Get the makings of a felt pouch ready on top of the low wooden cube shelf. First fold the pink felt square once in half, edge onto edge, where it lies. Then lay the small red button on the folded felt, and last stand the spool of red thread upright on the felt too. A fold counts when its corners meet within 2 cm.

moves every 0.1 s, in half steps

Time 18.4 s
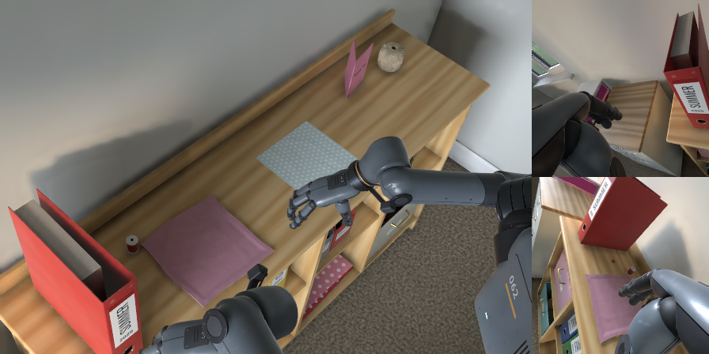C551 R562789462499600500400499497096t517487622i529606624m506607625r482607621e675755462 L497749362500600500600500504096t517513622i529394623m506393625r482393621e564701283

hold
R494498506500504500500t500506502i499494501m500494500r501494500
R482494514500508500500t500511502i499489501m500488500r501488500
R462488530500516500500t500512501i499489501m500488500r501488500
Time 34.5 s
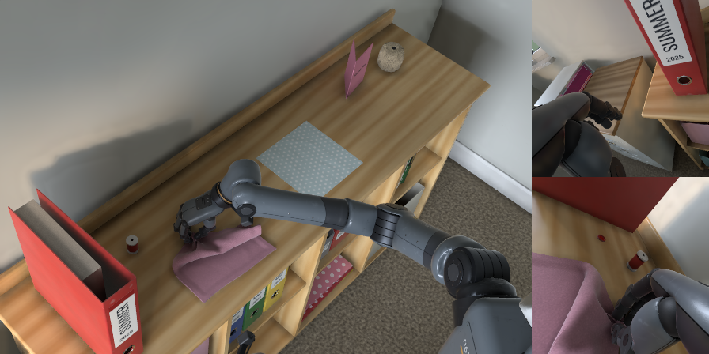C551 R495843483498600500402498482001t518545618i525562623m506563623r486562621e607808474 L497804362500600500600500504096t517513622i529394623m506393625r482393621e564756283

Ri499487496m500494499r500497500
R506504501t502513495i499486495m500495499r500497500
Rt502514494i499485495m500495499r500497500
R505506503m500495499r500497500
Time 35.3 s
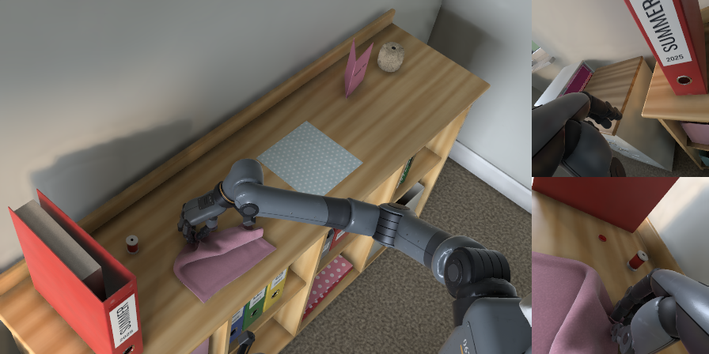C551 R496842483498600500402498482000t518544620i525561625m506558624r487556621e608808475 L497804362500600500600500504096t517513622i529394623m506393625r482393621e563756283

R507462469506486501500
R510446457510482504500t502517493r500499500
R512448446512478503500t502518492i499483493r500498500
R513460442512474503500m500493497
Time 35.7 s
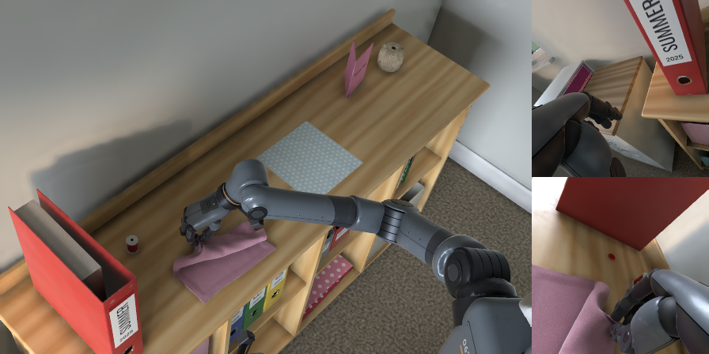C551 R499833475495600507405497470000t518545620i525561625m506558624r487554621e610806477 L497804362500600500600500504096t517513622i529394623m506393625r482393621e563756283

R514486440512474503500i499482493
R514514443511476502500
R513530449511478502500
R510536457508480503500t502518492
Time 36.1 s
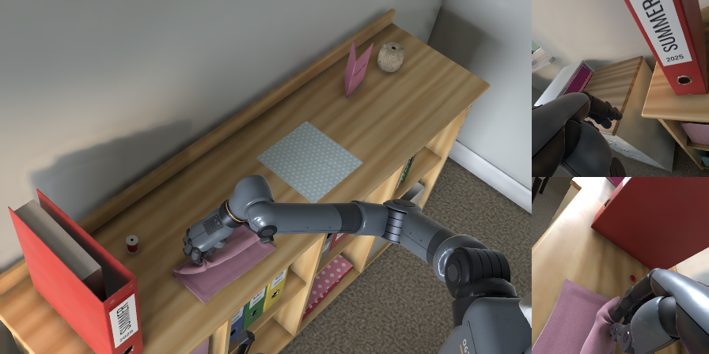C551 R501834463491598515412499453000t518545620i525561625m506557624r487553621e612807477 L497804362500600500600500504096t517513622i529394623m506393625r482393621e564756283

R507530469504486500500
R504520482503492499500
Rt502518491i498481493m500493497r500499500
hold
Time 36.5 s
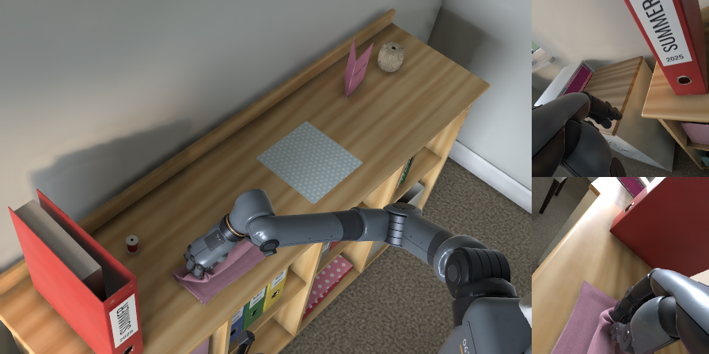C551 R502838458490598517415500447000t518545621i525561625m506557624r487553621e613809476 L497804362500600500600500504096t517513622i529394623m506393625r482393621e563756283

R500500500t502519491
hold
Rt502519491
Rt501510495i499487495m500498498r500504500
Rt499493501i500500498m500506500r499511500
Rt498480502i501508499m500512500r499513500
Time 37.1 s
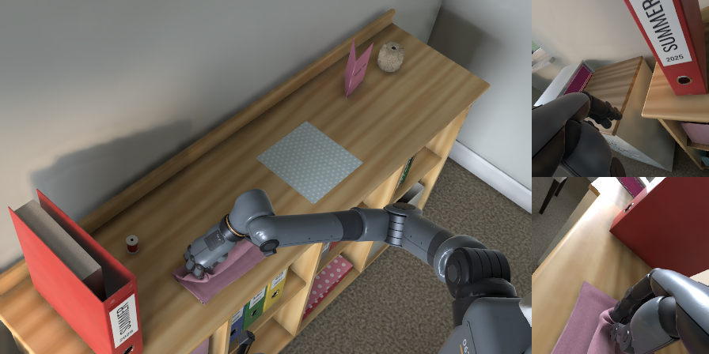C551 R502839458490598517415500447000t518543621i525561625m506558624r487557621e613809476 L497804362500600500600500504096t517513622i529394623m506393625r482393621e563756283

Rt498479503i501510500m500513501
Rt499482502r499509500
Rt500493501i500503500m500503500
Rt500499500
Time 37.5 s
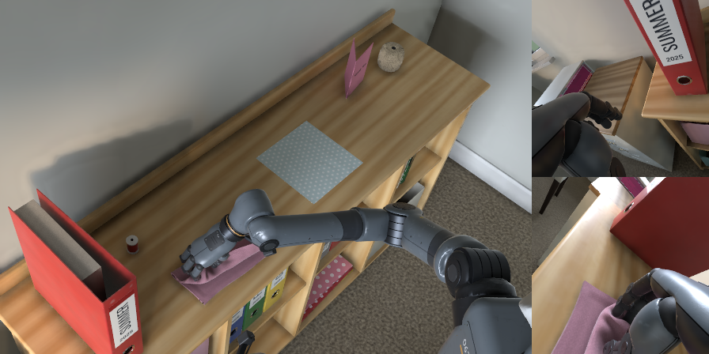C551 R502839458490598517415500447032t516522624i526570625m506570625r485569621e613809476 L497804362500600500600500504096t517513622i529394623m506393625r482393621e563756283

Rr500501500
hold
hold
R500498500
R500494500
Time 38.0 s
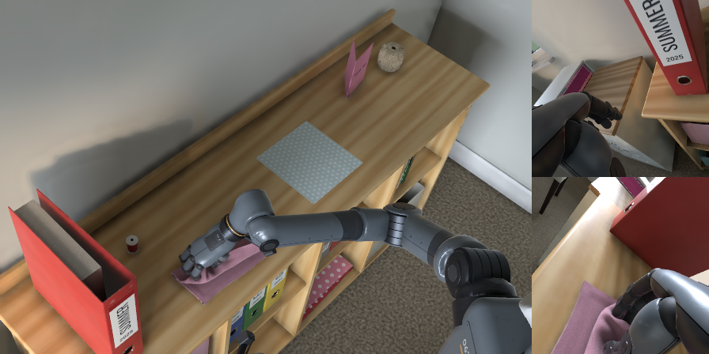C551 R502838458490598517415500447030t517523624i526570624m506570624r485570621e613809476 L497804362500600500600500504096t517513622i529394623m506393625r482393621e563756283

R498482503
R497470505
R501456510499504502500
R510450514497510501500
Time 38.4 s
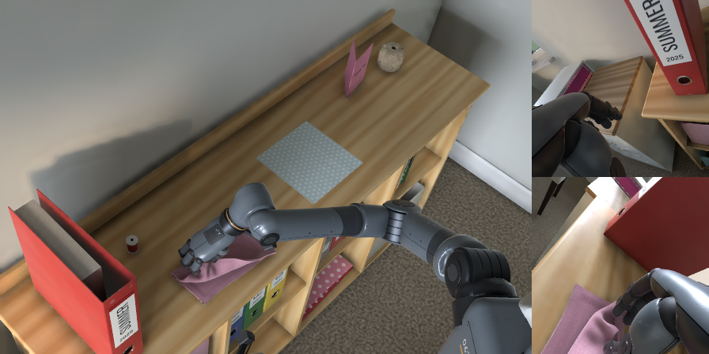C551 R502832459489598517415500447030t517523624i526570624m506570624r485570621e612807477 L497804362500600500600500504096t517513622i529394623m506393625r482393621e563756283

R527452521494520499500
R542460527490528496500
R552466530489534495500
R556468531489536495500
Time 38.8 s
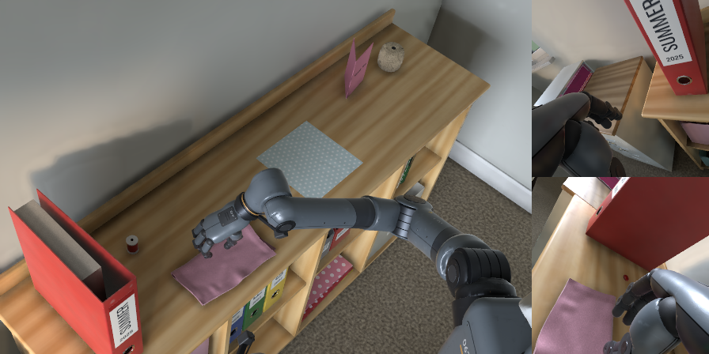C551 R510823464494599512406498465030t517523624i526570624m506570624r485570621e619806479 L497804362500600500600500504096t517513622i529394623m506393625r482393621e563756283

R556470531489538495500
R555470532489538495500
R554470531489534495500
R550472529490532496500
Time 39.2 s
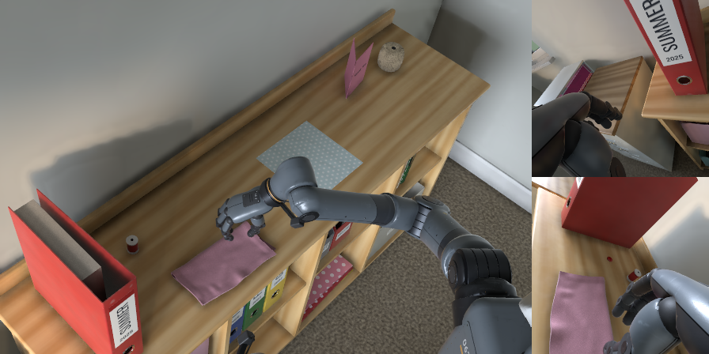C551 R522817471498600504400499492030t517523624i526570624m506570624r485570621e628807480 L497804362500600500600500504096t517513622i529394623m506393625r482393621e563756283

R538480522492524497500
R525488513495516497500
R513494506
hold
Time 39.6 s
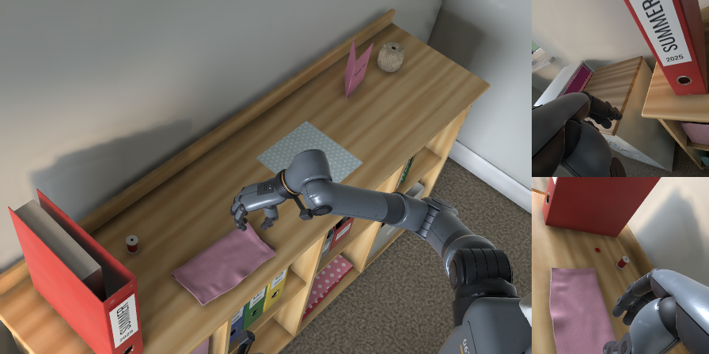C551 R528814474500600500400500505030t517523624i526570624m506570624r485570621e632808480 L497804362500600500600500504096t517513622i529394623m506393625r482393621e563756283

R500500500500500500500
hold
R500502500
R503514499
R506532499501500503500
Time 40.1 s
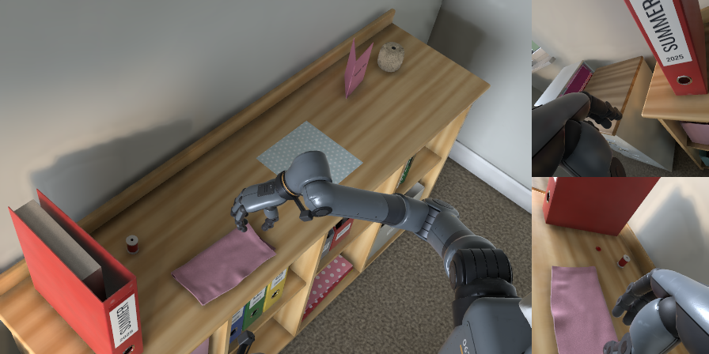C551 R529816474500600500400500505030t517523624i526570624m506570624r485570621e633808479 L497804362500600500600500504096t517513622i529394623m506393625r482393621e564756283

R508560498501500506500
R510582499501500506500
R512588500500500504500
R512586500500500504500
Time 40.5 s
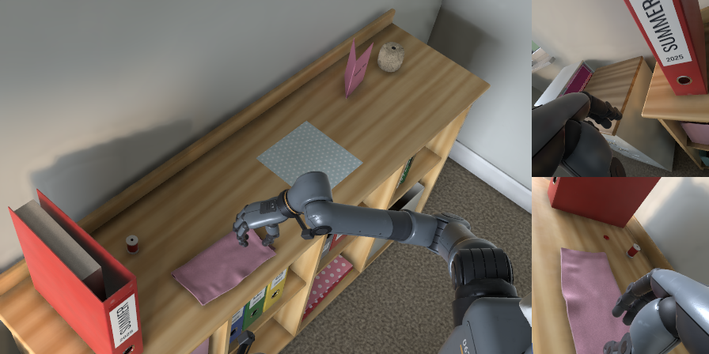C551 R531833474496600500400496505030t517523624i526570624m506570624r485570621e641814475 L497804362500600500600500504096t517513622i529394623m506393625r482393621e563756283

R507568500
R504546498501500503500
R501528498
R500512500
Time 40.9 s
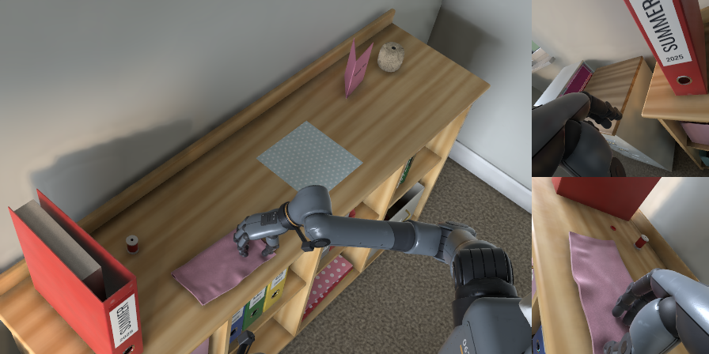C551 R531841474494600500400494505030t516523624i526570624m506570624r485570621e645817471 L497804362500600500600500504096t517513622i529394623m506393625r482393621e563756283

R500504500
hold
hold
R501504503t501501500
R501502506
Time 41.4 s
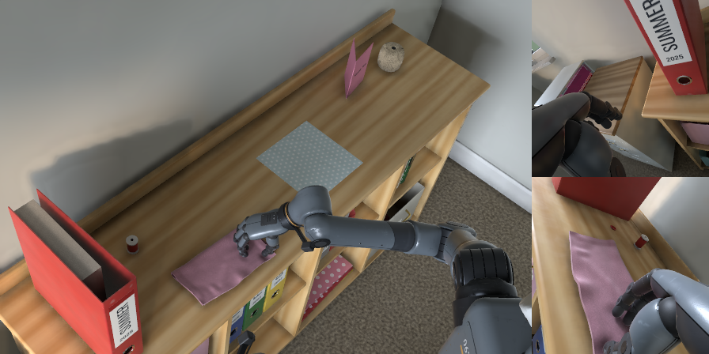C551 R531842474494600500400494505030t517523624i526570624m506570624r485570621e645817471 L497804362500600500600500504096t517513622i529394623m506393625r482393621e563756283

R501502510
R500504514
R499502516
R499502516t499500500
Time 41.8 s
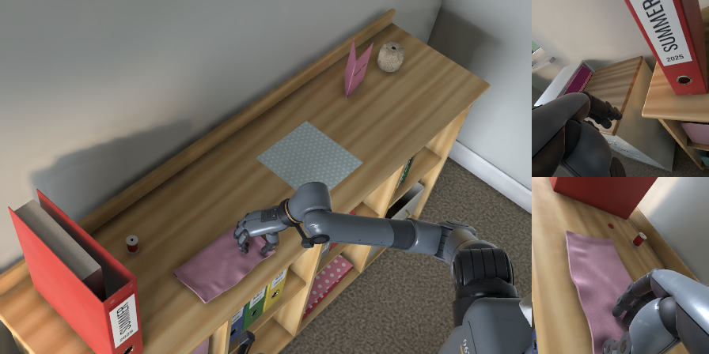C551 R531841477494600500400494505029t518524623i526570624m506570624r485570621e645817471 L497804362500600500600500504096t517513622i529394623m506393625r482393621e564756283

R500502512i500500501
R500502507t499499500m500500501
hold
Rt499499500
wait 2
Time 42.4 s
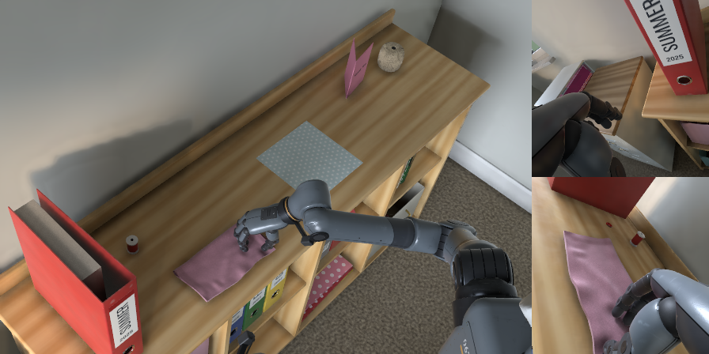C551 R531841478494600500400494505029t517524623i526570625m506570625r485570621e645816472 L497804362500600500600500504096t517513622i529394623m506393625r482393621e563756283

R501496503500502500500t499499501
R502488501i500500499m500500499
R504478498501510503500t499499500
R508470495501518503500
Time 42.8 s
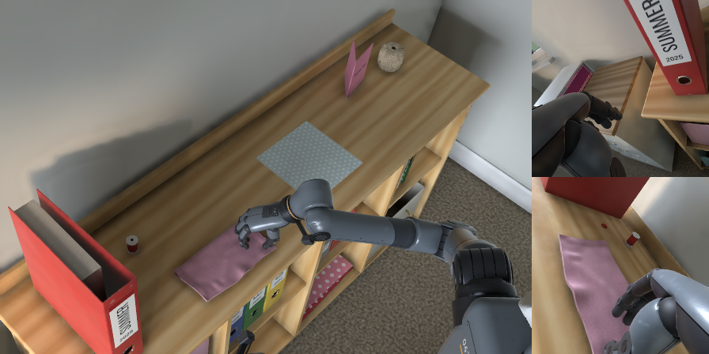C551 R531839478494600501401494508030t516523624i526570625m506570624r485570621e645817471 L497804362500600500600500504096t517513622i529394623m506393625r482393621e563756283

R513466494501524503500t501500499
R514468492501528506500
R511478493501524506500
R509486494501516503500
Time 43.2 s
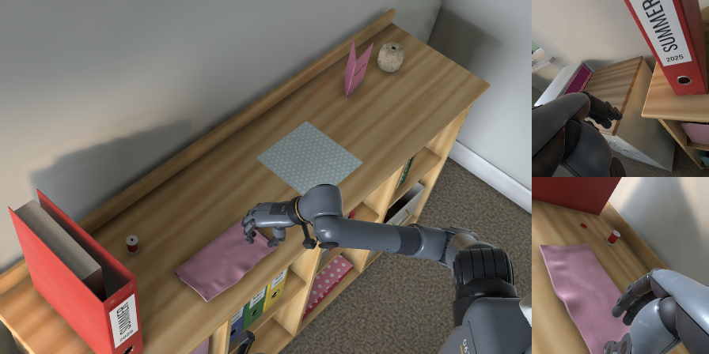C551 R534832476490599503404490528030t517523623i526570624m506570624r485570621e647819469 L497804362500600500600500504096t517513622i529394623m506393625r482393621e563756283

R505492496500508500500
hold
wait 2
Rt500499501i500502501m500499500
Rt500492502i501511503m500492496r500495498
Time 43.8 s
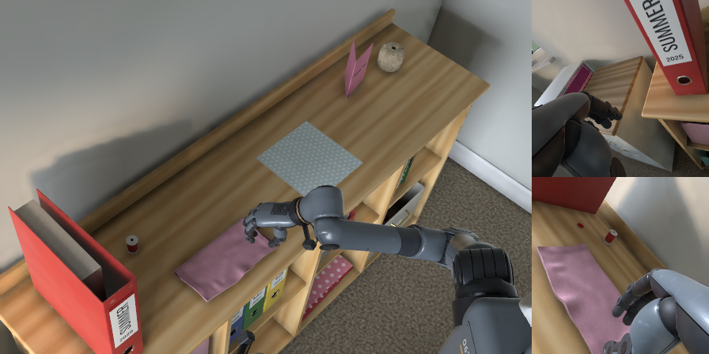C551 R535832476490599503405490530030t517523623i526570625m506570624r485570621e647819468 L497804362500600500600500504096t517513622i529394623m506393625r482393621e564756283

Rt499479502i502523502m500481480r502479485
Rt500471499i502526499m500476462r502472468
Rt500474497i502524496m500484460r501477455
Rt501483496m500495476r500492464
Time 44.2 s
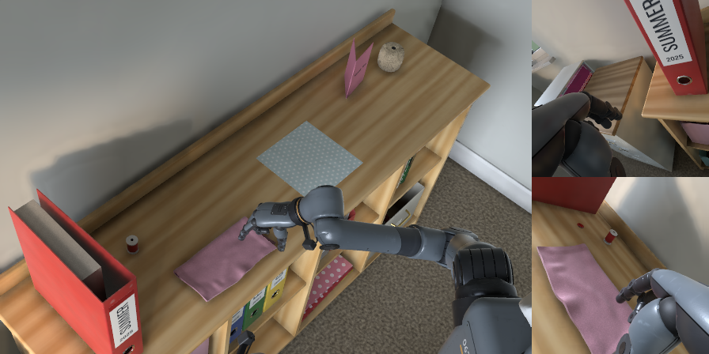C551 R535832476490599503405490530059t517495624i528599625m506545588r487541588e647819469 L497804362500600500600500504096t517513622i529394623m506393625r482393621e564756283

Rm500498491r500498482
Rm500499495r500499494
Rr500500496
hold
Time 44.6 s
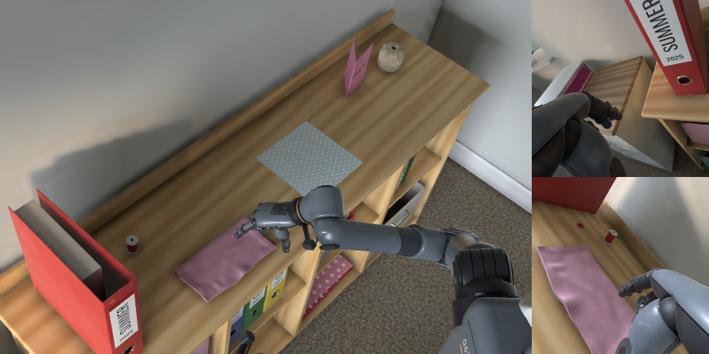C551 R535832476490599503405490530070t517487622i529606623m506543576r487539569e647819469 L497804362500600500600500504096t517513622i529394623m506393625r482393621e564756283

hold
hold
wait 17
R500500500500502500500t500512502i499490502
R502502501500504500500t500517501i499485502
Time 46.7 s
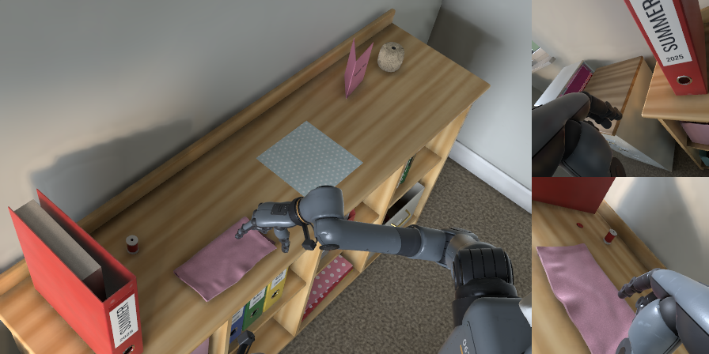C551 R535832476490599503405490531062t517493623i528600625m506543575r487540567e647819468 L497804362500600500600500504096t517513622i529394623m506393625r482393621e564756283

R503504499502506501500t500518495i499484498
R506504499502510501500t500515488i499488493
R506504499502512501500t500512486i499489487
R506506499500512500500t500511490i499489487
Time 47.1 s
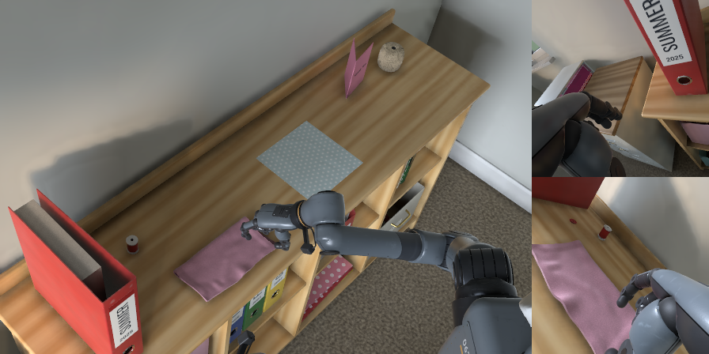C551 R536833476490599505408489538031t517514611i527581615m506543575r487540567e647820467 L497804362500600500600500504096t517513622i529394623m506393625r482393621e563756283

R504506500500514500500t500511495i499490491
R504504500502514501500t500510498i499490496
R506504499502512501500t500510499i499490499
R506506499502512501500t500502500i500495500
